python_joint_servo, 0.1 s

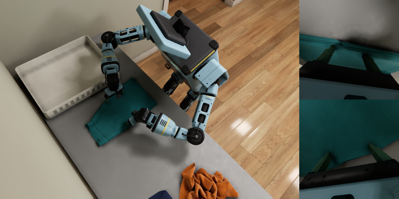R joints 104 31 -87 99 77 -87 -26, 501 -125 18, 1 0 -100, 100 8 1, 110. L joints 84 37 -66 105 -104 73 -26, 489 81 19, 4 -47 -88, 100 8 0, 84. Torso joints 388. Base. Camera 877 661 1367, -35 -40 -84, -81 58 6
right.servo_j([1.819, 0.544, -1.526, 1.731, 1.344, -1.522, -0.461])
right.gripper.move(0.110)
left.servo_j([1.470, 0.650, -1.152, 1.840, -1.807, 1.271, -0.453])
left.gripper.move(0.084)
torso.move(0.388)
base.move(0.000, 0.000, 0.000)

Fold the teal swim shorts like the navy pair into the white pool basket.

right.servo_j([1.826, 0.561, -1.534, 1.732, 1.336, -1.543, -0.475])
left.servo_j([1.467, 0.647, -1.156, 1.834, -1.810, 1.271, -0.455])
